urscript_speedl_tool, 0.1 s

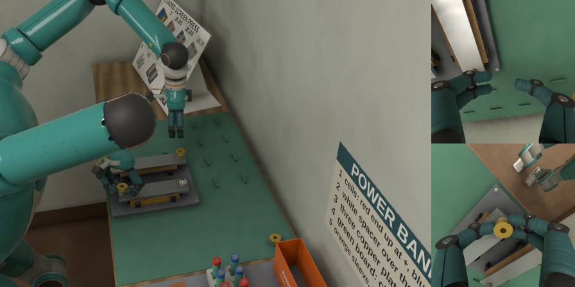R -226 825 950, 1 100 1, -89 0 46, 18, tips 0 -20 130, 12 15 131, -12 17 131. L -98 786 1169, 0 100 -1, 0 1 100, 33, tips 0 26 130, 12 -24 130, -12 -24 131. Base. Camera 1690, 1 58 82, 100 -1 0

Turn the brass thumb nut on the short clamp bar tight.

speedl(in_tool([-0.008, 0.003, 0.001, 0.08, 0.00, 0.06]), a=5) # right
rq_move(248) # right
set_thumb([0.000, 0.000, 0.000]) # right
set_index([0.000, 0.000, 0.000]) # right
set_middle([0.000, 0.000, 0.000]) # right
speedl(in_tool([0.000, 0.000, 0.000, 0.00, 0.00, 0.00]), a=5) # left
rq_move(187) # left
set_thumb([0.000, 0.000, 0.000]) # left
set_index([0.000, 0.000, 0.000]) # left
set_middle([0.000, 0.000, 0.000]) # left
set_base([0.000, 0.000, 0.00])
